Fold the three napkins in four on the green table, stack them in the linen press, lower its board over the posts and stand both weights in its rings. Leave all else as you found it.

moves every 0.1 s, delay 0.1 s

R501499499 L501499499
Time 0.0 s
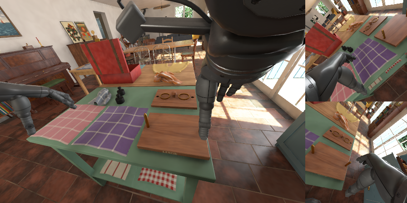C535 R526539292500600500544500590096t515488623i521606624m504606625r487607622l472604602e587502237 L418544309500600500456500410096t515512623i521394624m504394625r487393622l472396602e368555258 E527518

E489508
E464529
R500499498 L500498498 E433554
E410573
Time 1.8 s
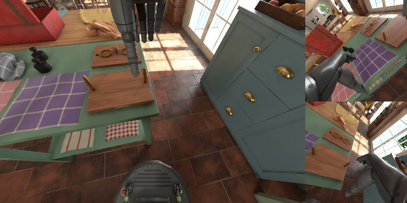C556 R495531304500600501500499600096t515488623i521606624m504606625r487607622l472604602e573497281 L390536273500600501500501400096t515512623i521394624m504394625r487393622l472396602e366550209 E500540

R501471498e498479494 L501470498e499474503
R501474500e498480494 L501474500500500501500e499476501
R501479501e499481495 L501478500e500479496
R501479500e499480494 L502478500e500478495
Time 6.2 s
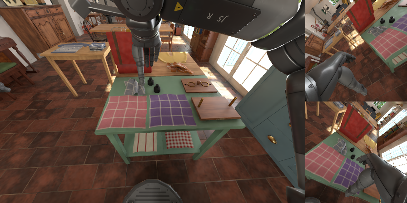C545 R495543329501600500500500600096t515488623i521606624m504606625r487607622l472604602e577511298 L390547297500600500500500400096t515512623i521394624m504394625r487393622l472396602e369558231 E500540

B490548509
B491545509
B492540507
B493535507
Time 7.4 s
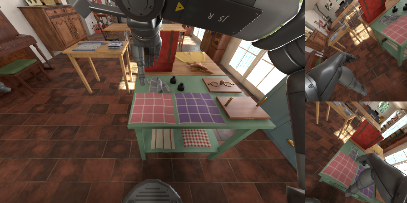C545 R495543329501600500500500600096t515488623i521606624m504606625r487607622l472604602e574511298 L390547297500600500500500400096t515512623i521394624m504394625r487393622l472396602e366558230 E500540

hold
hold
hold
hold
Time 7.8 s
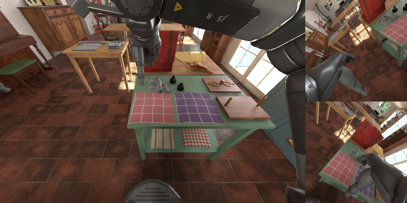C545 R495543329500600500500500600096t515488623i521606624m504606625r487607622l472604602e573511298 L390547297500600500500500400096t515512623i521394624m504394625r487393622l472396602e365558230 E500540

R500501499499500502500
R497504498498500505500
R492506497496501508500e501504502
R487508496494502511500e502504502
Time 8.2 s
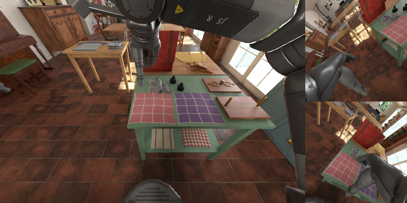C545 R493544328496600498500502600096t515488623i521606624m504606625r487607622l472604602e573512299 L390547297500600500500500400096t515512623i521394624m504394625r487393622l472396602e365558230 E500540

R484510494492502515500e503508504
R481512491490503518500e505511505
R478512489487504521500e505512505
R475511487484505523500e505514506
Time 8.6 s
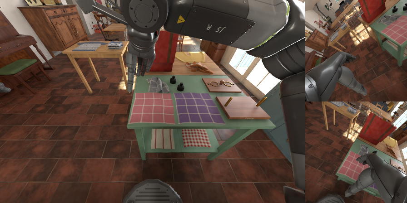C545 R485549325474596487502515599096t515488623i521606624m504606625r487607622l472604602e575515300 L390547297500600500500500400096t515512623i521394624m504394625r487393622l472396602e365558230 E500540

R474508485481507525500e505515506
R473505483478509527500e509518506
R472502482474511529500e509520506
R473497482470512530500e508521506
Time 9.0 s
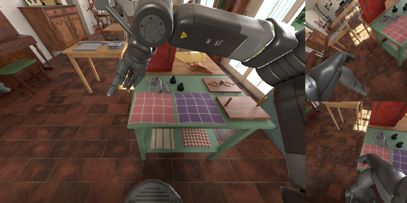C545 R472551318440573467502543590096t515488623i521606624m504606625r487607622l472604602e578521302 L390547297500600500500500400096t515512623i521394624m504394625r487393622l472396602e365558230 E500540

R475492483466514531500e509524506
R479486486462515531500e510525505
R484482490458516531500e512527504
R488478496454517530500e512527503
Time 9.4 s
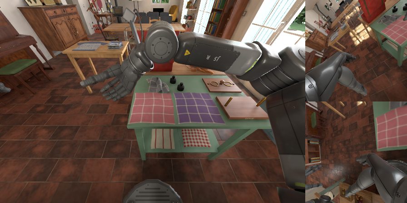C545 R459544311409511461487584552096t515488623i521606624m504606625r487607622l472604602e583533305 L390547297500600500500500400096t515512623i521394624m504394625r487393622l472396602e365558230 E500540

R494477503449517530500e511528502
R500476511447516529500e511528501
R507479519445516529500e511530500
R513484526443515529500e511531499
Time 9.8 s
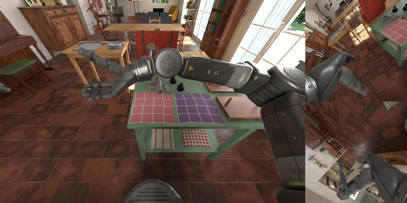C545 R458533316411454499454588490096t515488623i521606624m504606625r487607622l472604602e588544305 L390547297500600500500500400096t515512623i521394624m504394625r487393622l472396602e365558230 E500540

R519489533442515530500e512529497
R524497537442514529500e511528496
R530506540442513531500e511529494
R535516543442513531500e511529493
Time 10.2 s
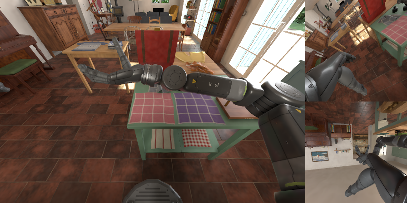C545 R468531334440447560420533450096t515488623i521606624m504606625r487607622l472604602e593556303 L390547297500600500500500400096t515512623i521394624m504394625r487393622l472396602e365558230 E500540

R538523542445513532500e511528492
R539531538448513532500e510526492
R542538535451514532500e510523491
R542543528455515531500e509522490
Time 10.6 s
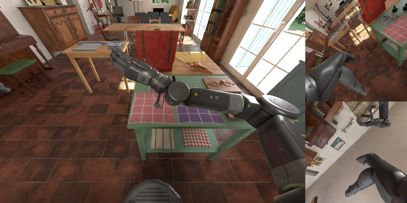C545 R483542349468482593413466464096t515488623i521606624m504606625r487607622l472604602e596564301 L389547297500600500500500400096t515512623i521394624m504394625r487393622l472396602e365558230 E500540

R543547524458516530500e509521490
R541547516463517529500e507518491
R541550512466518527500e507517491
R538547506470518525500e506515491
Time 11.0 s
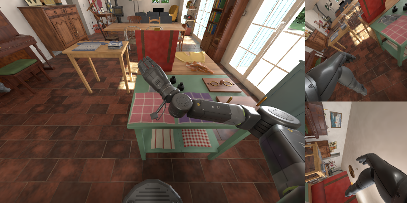C545 R501564359488530595435425515096t515488623i521606624m504606625r487607622l472604602e601573296 L389547297500600500500500400096t515512623i521394624m504394625r487393622l472396602e365558230 E500540

R537546502473519523500e506514491
R534541497477518520500e505512491
R530537494480517517500e504511492
R528534493483516514500e504509493
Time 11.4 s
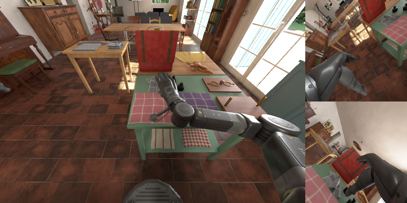C545 R516584359495560580470423557096t515488623i521606624m504606625r487607622l472604602e604579292 L389547297500600500500500400096t515512623i521394624m504394625r487393622l472396602e365558230 E500540

R524528493487514511500e503507495
R520523493490512509500e503506496
R515518494492509507500e501505496
R512513495494507505500e501504497
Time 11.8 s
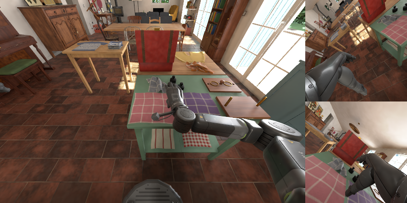C545 R526597355499574567496433574096t515488623i521606624m504606625r487607622l472604602e606583289 L389547297500600500500500400096t515512623i521394624m504394625r487393622l472396602e365558230 E500540

R508506496496505503500e500502499
R504503498
hold
hold
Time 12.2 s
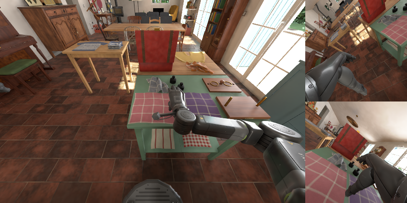C545 R527600354500577564501436577096t515488623i521606624m504606625r487607622l472604602e606583288 L389547297500600500500500400096t515512623i521394624m504394625r487393622l472396602e365558230 E500540

hold
hold
hold
R502498500
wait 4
L501500500
L500502502500499499500
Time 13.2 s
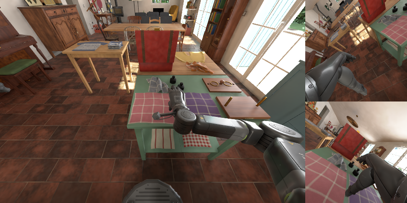C545 R528599354500577564501436577096t515488623i521606624m504606625r487607622l472604602e606583288 L389547297500600500500500400096t515512623i521394624m504394625r487393622l472396602e365558230 E500540

L500505503500497499500
L499509505499495498500
L498512507499494497500
L497516509499494497500e501512500
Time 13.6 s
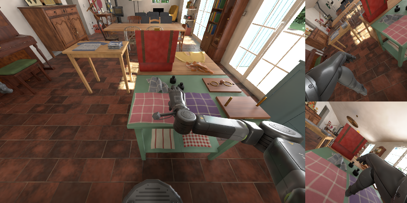C545 R528599354500577564501436577096t515488623i521606624m504606625r487607622l472604602e606583288 L389549298502600499504499400096t515512623i521394624m504394625r487393622l472396602e365559229 E500540

L498519510499492496500e502515503
L499522511499491496500e502518502
L500525513499491495500e503517502
L501528515499491495500e503519502
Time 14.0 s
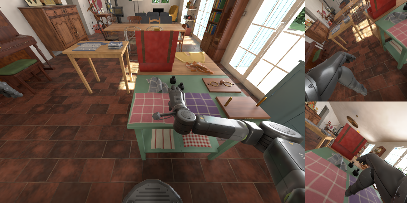C545 R528599354500577564501436577096t515488623i521606624m504606625r487607622l472604602e606583288 L388559303508600498516497401096t515512623i521394624m504394625r487393622l472396602e366567230 E500540

L502529517499490495500e504519505
L504532518499490496500e505521507
L507531520500491496500e506521508
L510531521500491497500e506520510
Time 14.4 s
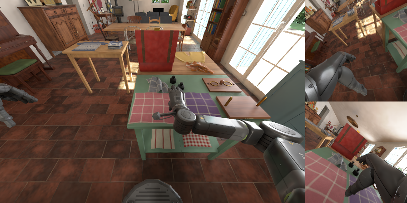C545 R528599354500577564501436577096t515488623i521606624m504606625r487607622l472604602e606583288 L389570309515599498528494404096t515512623i521394624m504394625r487393622l472396602e368572232 E500540

L513531522500492498500e507519512
L515529523501493499500e507518514
L516526524502494500500e507516515
L518525525503495501500e508514517
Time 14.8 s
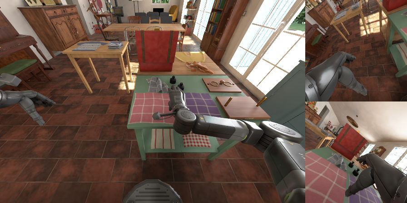C545 R528599354500577564501436577096t515488623i521606624m504606625r487607622l472604602e606583288 L394585320519598500539493408096t515512623i521394624m504394625r487393622l472396602e371582238 E500540

L521522526503496502500e508512518
L524521526504496503500
L526518526505497504500
L530516526506499505500e509508522
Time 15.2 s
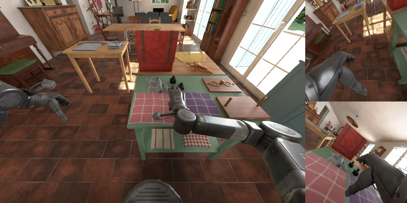C545 R528599354500577564501436577096t515488623i521606624m504606625r487607622l472604602e606583288 L401594330516599505544497410096t515512623i521394624m504394625r487393622l472396602e373585244 E500540

R501499499 L532513525507500505500e508505522
L534511523508501505500e509503522
L536509522508502505500e509502523
L539506521509503505500e510500524
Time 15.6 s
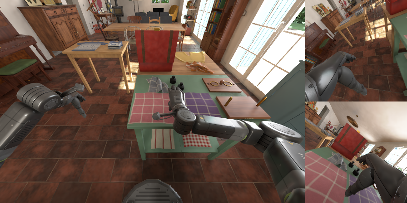C545 R528599354500577564501436577096t515488623i521606624m504606625r487607622l472604602e606583288 L413600341509599514545509411096t515512623i521394624m504394625r487393622l472396602e377588254 E500540

L539504519510504505500e510499523
L540502517511505505500e510497522
L540500515511506505500e509496522
L539499512511507505500e509494521
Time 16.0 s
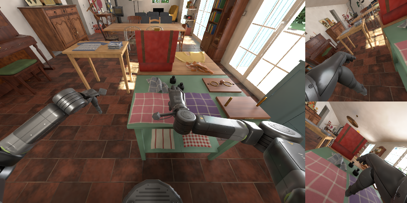C545 R528599354500577564501436577096t515488623i521606624m504606625r487607622l472604602e606583288 L429602350503596527539524411096t515512623i521394624m504394625r487393622l472396602e382587264 E500540

L539498509510508505500e509493521
L538497507510508505500e509492519
L537496505510508505500e509491519
L533496503510508504500e508490517
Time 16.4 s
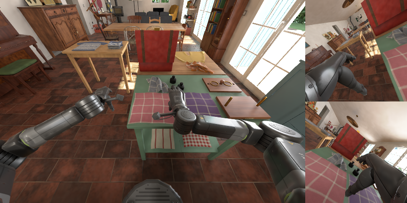C545 R528599354500577564501436577096t515488623i521606624m504606625r487607622l472604602e606583288 L447602355499590543525542413096t515512623i521394624m504394625r487393622l472396602e387584275 E500540

L532497502510508504500e507491515
L528497500509508504500e507491513
L526497499508508503500e506490512
L523498498506507503500e505491511
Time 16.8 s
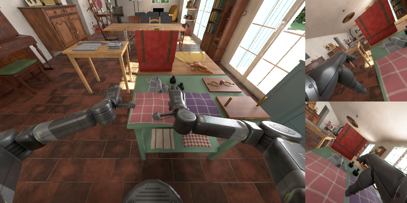C545 R528599354500577564501436577096t515488623i521606624m504606625r487607622l472604602e606583288 L460600357499584555513554417096t515512623i521394624m504394625r487393622l472396602e389580281 E500540

L520498497506507503500e505491510
L518498497505506503500e504492508
L515499497504505502500e504493507
L511498497504504501500e503494505
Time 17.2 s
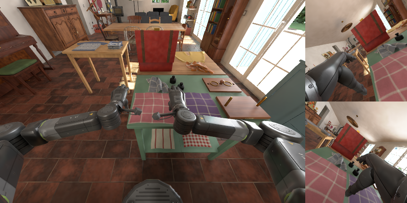C545 R528599354500577564501436577096t515488623i521606624m504606625r487607622l472604602e606583288 L467600356501579561503561421096t515512623i521394624m504394625r487393622l472396602e391577284 E500540

L508499497503503501500e502496504
L506499498502503501500e502497503
L504499499
hold
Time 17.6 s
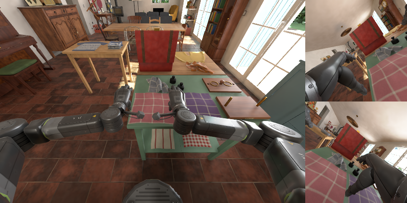C545 R528599354500577564501436577096t515488623i521606624m504606625r487607622l472604602e606583288 L471600356503577564499564423096t515512623i521394624m504394625r487393622l472396602e392575286 E500540

hold
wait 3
L500498498
hold
hold
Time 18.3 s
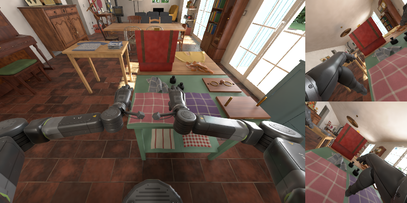C545 R528599354500577564501436577096t515488623i521606624m504606625r487607622l472604602e606583288 L471599355503577564498564423096t515512623i521394624m504394625r487393622l472396602e392575286 E500540

Lm500501500r500501500
R500500499t500506501i500494501m500494500r500494500l500496502 L500500498t500494501i500506501m500506500r500506500l500504502
R500502498t500511501i500489501m500488500r500488500l500491504 L500502498t500489501i500511501m500512500r500512500l500509504
R500505496t500511501i500488501m500488500r500488500 L500505497t500489501i500512501m500512500r500512500
R500507496t500512500i500488500m500488500r500488500 L500507496t500488500i500512500m500512500r500512500
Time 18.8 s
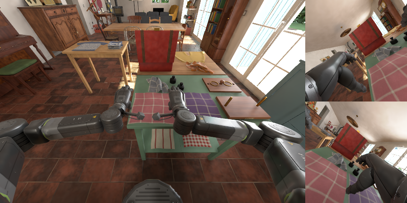C545 R527601353500577564501436577083t515498624i521595626m504596625r488596622l472597606e606584288 L471601355503577564498564423083t515502624i521405626m504404625r488404622l472403606e392576285 E500540

R500508496t500512500i500489500m500488500r500488500l501495503 L500508495t500488500i500511500m500512500r500512500l501505503
R500509495t500512500i500489500m500488500r500488500l501490503 L500508495t500488500i500511500m500512500r500512500l501510503
R500509495t500512500i500489500m500488500r500488500l501487503 L501509496t500488500i500511500m500512500r500512500l501513503
R500509495t500504500i500499500m500500499r500495500 L501509496t500496500i500501500m500501500r500505500
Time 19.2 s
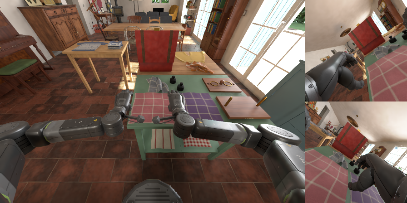C545 R527605352500577564501436577055t515512624i521581626m504582625r488582622l473586609e606586286 L471604353503577564498564423055t515488624i521419626m504419625r488419622l473414609e392578284 E500540

R500509496t500509500i500497500m500499500r500496500l500493500 L500509495t500501500i500501500m500501500l500502500
R500509495t500501500i500497500m500497500l500497500 L500509495t500497500i500503500m500503500r500502500l500504500
R500510495t500501500i500497500m500498501l500498500e501503498 L500509495t500495500m500503500r500502500e501502499
R500509495t500508499i500493499m500496500e501502498 L500509496t500499500i500502500l500501500
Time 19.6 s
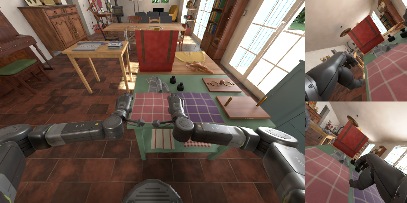C545 R527609350499577564501436577047t515516624i521578626m504579625r488578622l473580609e606588285 L471609352503577564498564423048t515485624i521422626m504422625r488422622l473420609e392580283 E500540

R500508496t500501500i500499500m500499500 L500508496t500499500i500502500m500501500l500501500
R500508496t500507499i500496499m500497499 L500509496i500501500
R500506497t500496500i500502500m500499500 L500505497
R500504497 L500503498t500499500
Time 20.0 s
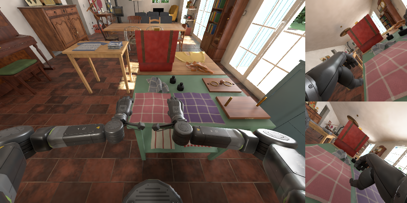C545 R527613349500577564501436577039t515521624i521574625m504577625r488578622l473580609e606590284 L471612351503577564498564423046t515484624i521424626m504423625r488422622l473420609e392581283 E500540

hold
hold
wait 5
R499498499
hold
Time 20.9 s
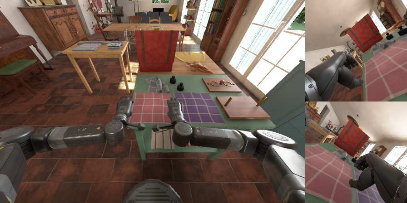C545 R527613348500577564501436577045t515517624i521576625m504577625r488578622l473580609e606590284 L471613351503577564498564423046t515484624i521424626m504423625r488422622l473421609e392582283 E500540

R500499499
hold
R501500499 L501500498
R501502499 L501502497
R502504498 L502504497
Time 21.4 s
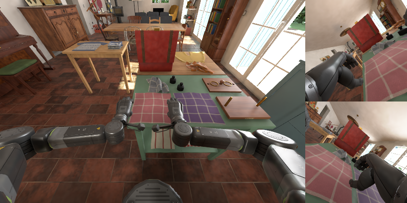C545 R527613348500577564501436577045t515517624i521576625m504577625r488578622l473580609e606591284 L471613350503577564498564423046t515484624i521424626m504423625r488422622l473421609e392582283 E500540

R502505498 L502504497
R501505498500499501500 L502504497
R501505498 L501505497
R502504498 L501505497
